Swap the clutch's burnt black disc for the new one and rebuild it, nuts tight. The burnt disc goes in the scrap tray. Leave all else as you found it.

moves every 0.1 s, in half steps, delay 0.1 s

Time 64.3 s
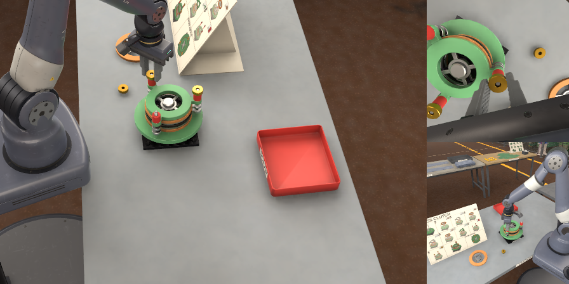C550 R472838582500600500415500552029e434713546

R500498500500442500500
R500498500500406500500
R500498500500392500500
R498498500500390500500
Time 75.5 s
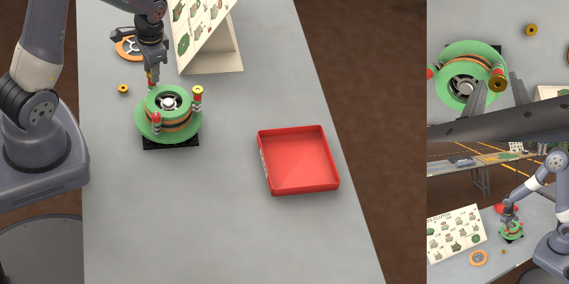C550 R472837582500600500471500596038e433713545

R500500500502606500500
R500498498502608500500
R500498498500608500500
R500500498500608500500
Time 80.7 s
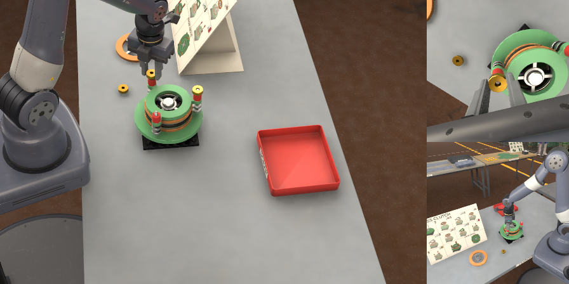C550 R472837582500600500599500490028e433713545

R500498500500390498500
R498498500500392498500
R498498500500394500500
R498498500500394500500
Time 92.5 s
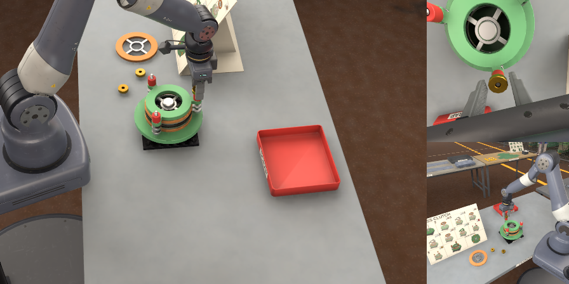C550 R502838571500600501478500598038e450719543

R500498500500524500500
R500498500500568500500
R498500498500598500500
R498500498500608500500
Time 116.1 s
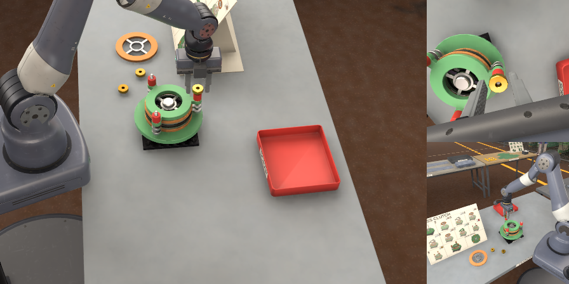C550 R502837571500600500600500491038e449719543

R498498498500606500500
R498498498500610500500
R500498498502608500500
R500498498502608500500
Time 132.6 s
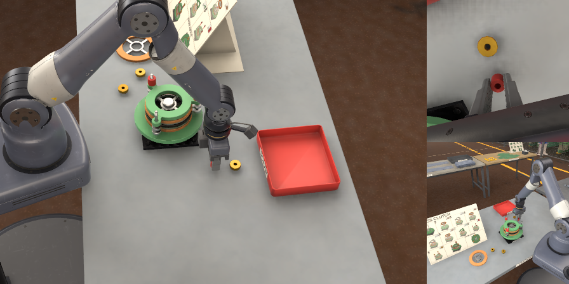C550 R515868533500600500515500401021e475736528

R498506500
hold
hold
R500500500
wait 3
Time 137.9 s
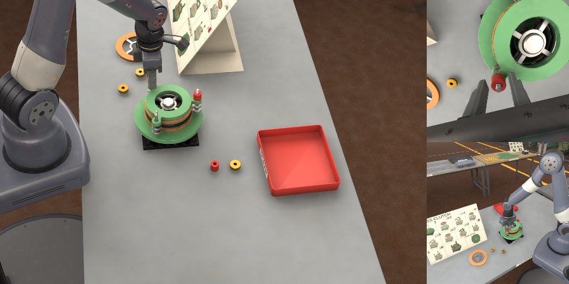C550 R472843583500600500515500401033e437715549

R500498498500500500500
hold
hold
R500490500
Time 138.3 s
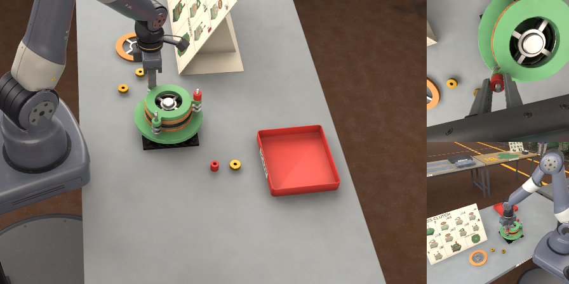C550 R472843583500600500515500401021e437715549

R500478500
R500460498
R498450498
R498456498
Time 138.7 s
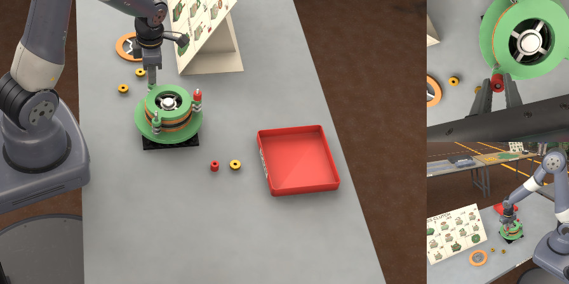C550 R472837583500600500515500401021e432712544

R500472500
R502486500
hold
hold
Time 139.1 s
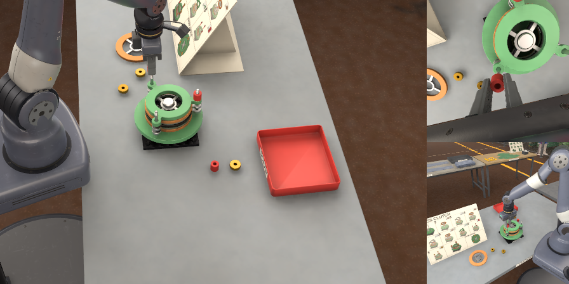C550 R472831583500600500515500401021e430711543

hold
R498490500
R498480506
R501482524
R504492546
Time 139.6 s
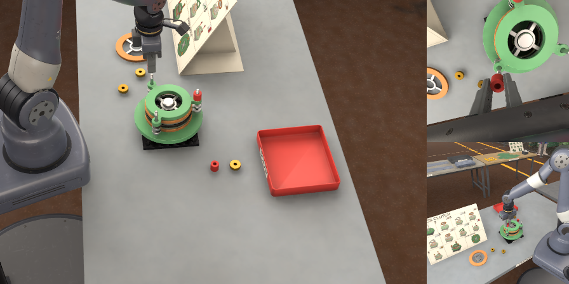C550 R472829584500600500515500401021e429711542

R506512566
R506532582
R506548582
R506556578
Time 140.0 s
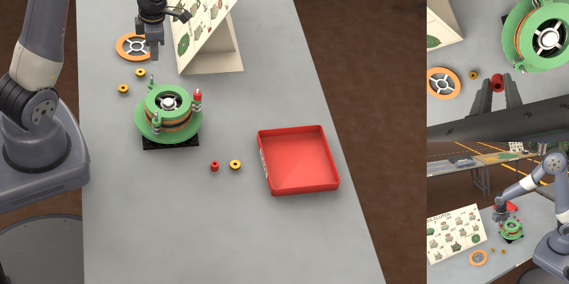C550 R473833600500600499515499401021e435717555

R506564570
R503570556
R502578544
R502584532
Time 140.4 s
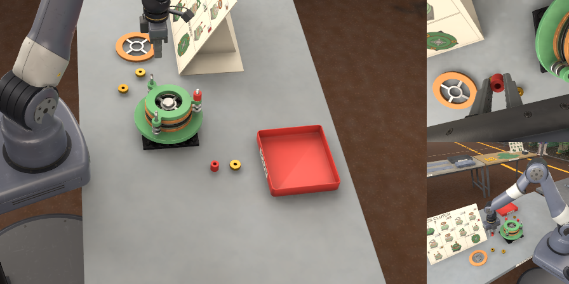C550 R474851615500600499515499401021e442728570

R503578520
R501568510
R500550502
R500538498
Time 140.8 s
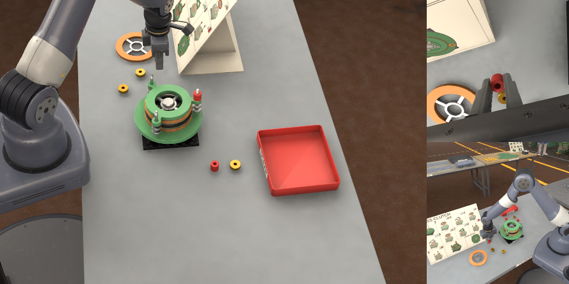C550 R474865619500600500515500401021e447738578

R500522498
R498514498
hold
hold
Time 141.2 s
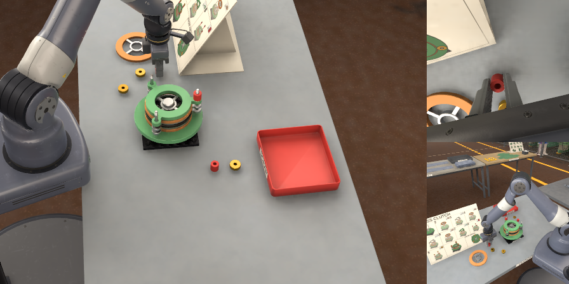C550 R474870619500600500515500401021e448740580

R500500496500500500514
hold
hold
hold
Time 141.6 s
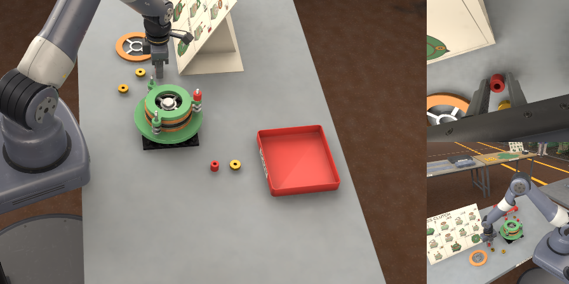C550 R474870618500600500515500401035e448741580

R500496498
R500488498
R500474498
R500452498
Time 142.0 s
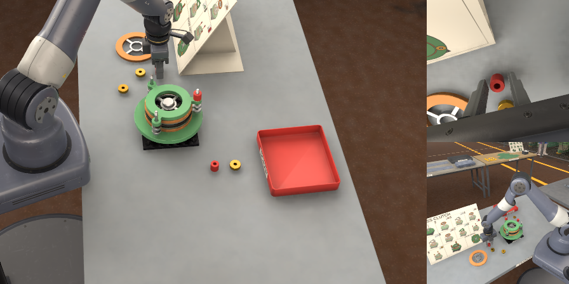C550 R474868618500600500515500401035e447739579

R500430496
R503412490
R509404483
R515408473
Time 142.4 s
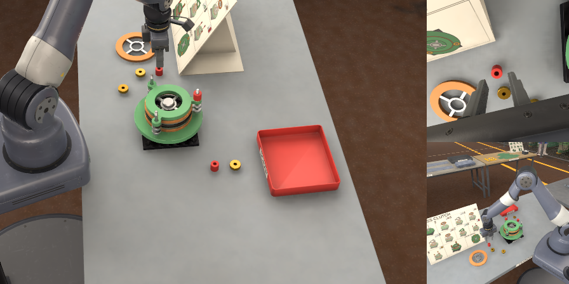C550 R475852617500600500515500401035e443728570

R520414463
R527426450
R533438440
R540450430
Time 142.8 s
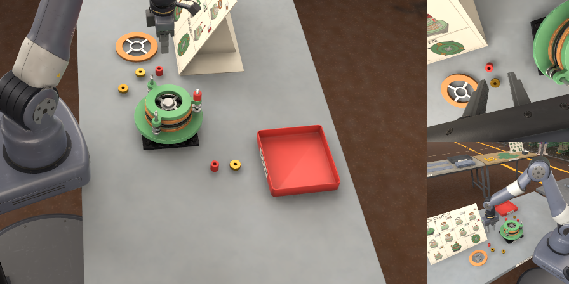C550 R480835609500600500515500401035e439720558

R544460420
R547472413
R551482411
R549492413
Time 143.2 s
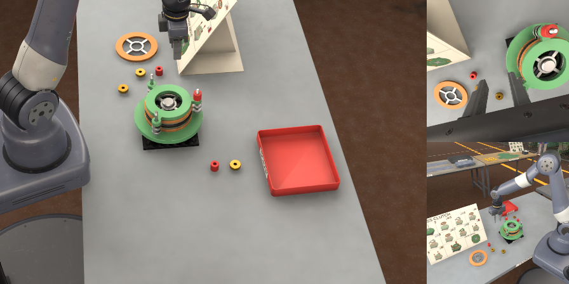C550 R490827591500600501515501401035e440716547

R549498413
R544510424
R535522440
R520526463
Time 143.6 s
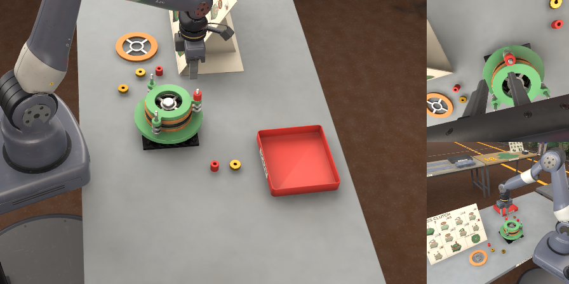C550 R500828574500600501515501401035e445716541

R507522484
R502512496
hold
hold
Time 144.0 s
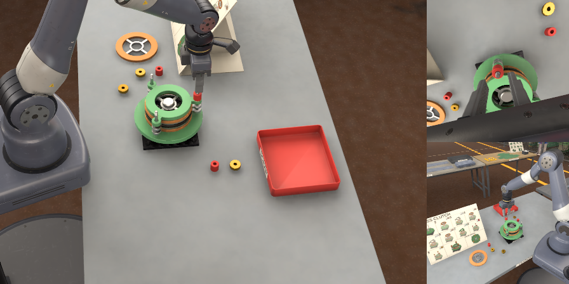C550 R502832571500600500515500401035e447717541

hold
hold
R498514498
R498530498
R500538500
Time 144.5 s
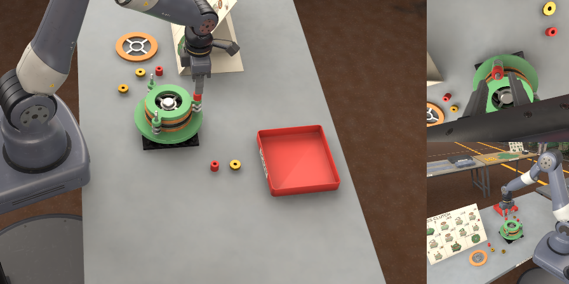C550 R502835571500600500515500401035e448718542

R500542500
R498534498
R498520498
R498508498
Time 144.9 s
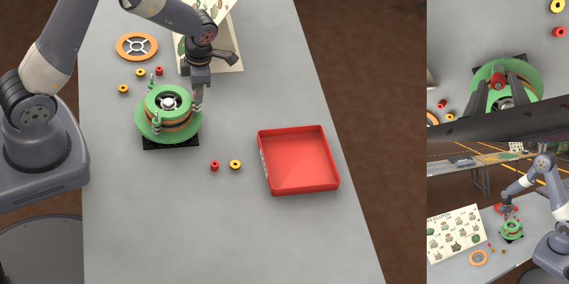C550 R502842571500600500515500401035e452721544

hold
hold
R500498498500500500465
hold
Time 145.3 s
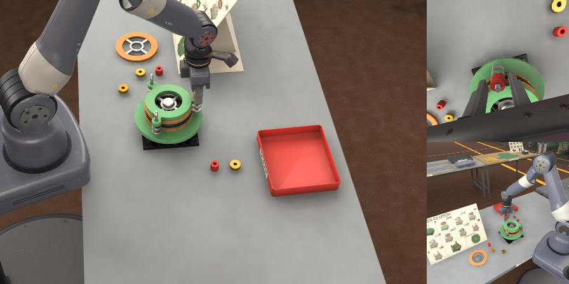C550 R502843571500600500515500401033e453721544

hold
hold
hold
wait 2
R500490500
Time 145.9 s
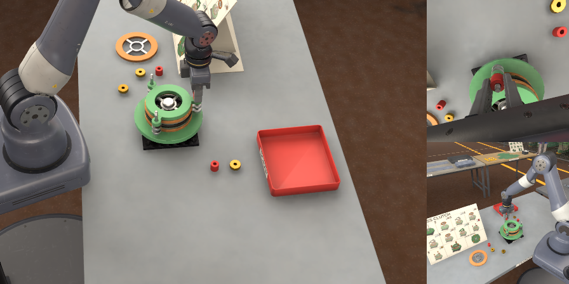C550 R502843571500600500515500401021e453721544

R500476500
R498460498
R498450498
R500458498
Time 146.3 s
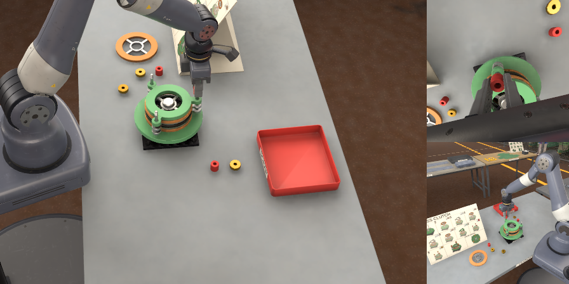C550 R502835571500600500515500401021e448718542

R500472498
R500486498
hold
hold
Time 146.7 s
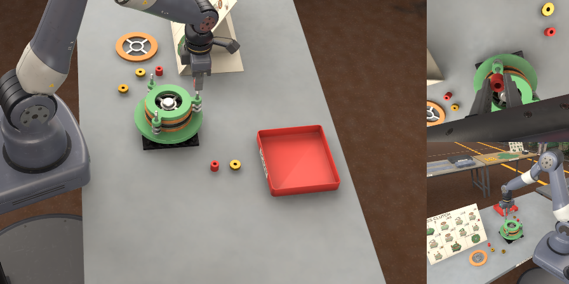C550 R502831571500600500515500401021e446717541

hold
R500490500
R502478506
R513476519
R526480537
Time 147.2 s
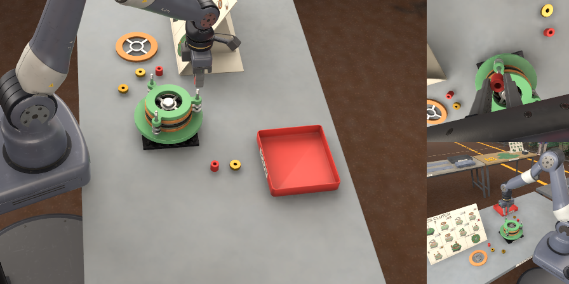C550 R504828573500600500515500401021e446717541

R539502554
R546522566
R545542564
R539556552
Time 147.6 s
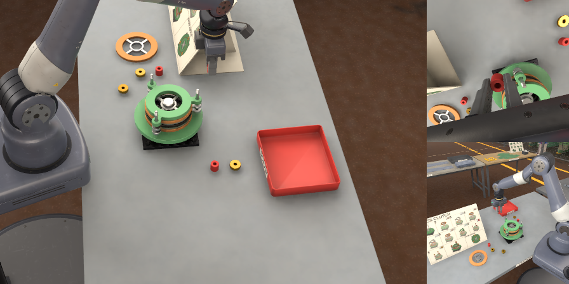C550 R513832586499600500515500401021e455724550

R530572542
R522582531
R515592521
R511592513
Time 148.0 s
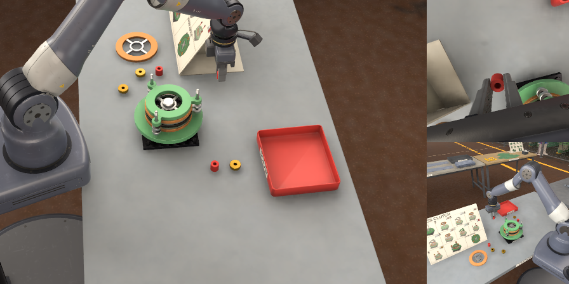C550 R519850594499600500515500401021e465737558

R504582508
R500568502
R500550500
R500536498
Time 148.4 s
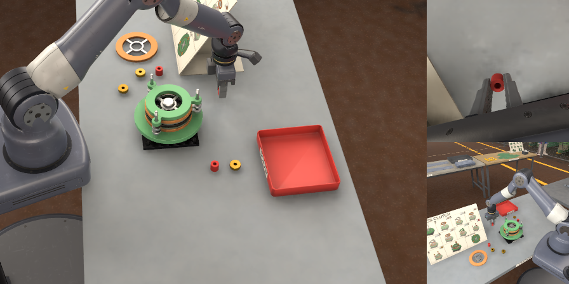C550 R520866595500600500515500401021e471746562

R500524498
R498514498
hold
hold
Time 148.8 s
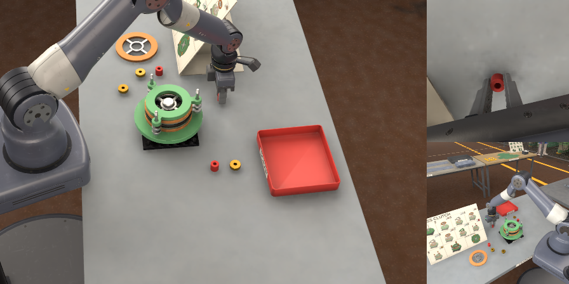C550 R520869595500600500515500401021e472748563

R500500498500500500514
hold
hold
hold
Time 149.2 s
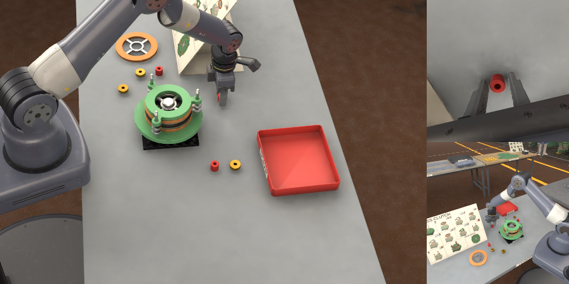C550 R520870595500600500515500401035e472749563

R498496500
R498488498
R498474498
R498452498
R498432498
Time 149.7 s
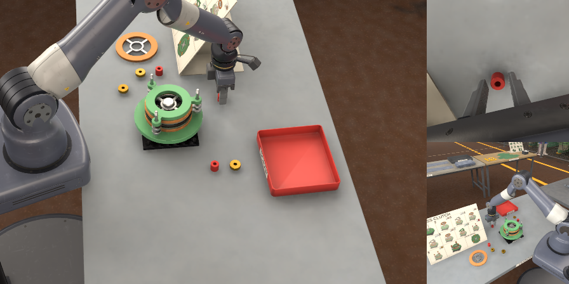C550 R520866595500600500515500401035e470745562

R494414496
R486404493
R477404489
R469408486
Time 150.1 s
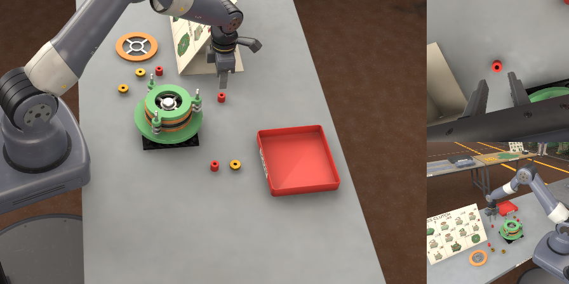C550 R518847594500600500515500401035e462733557

R453418478
R438428473
R430450470
R424466468
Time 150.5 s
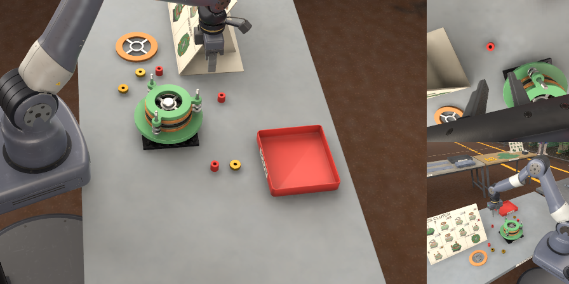C550 R507830590500600500515500401035e448721549

R416478464
R410488463
R422506468
R441522475
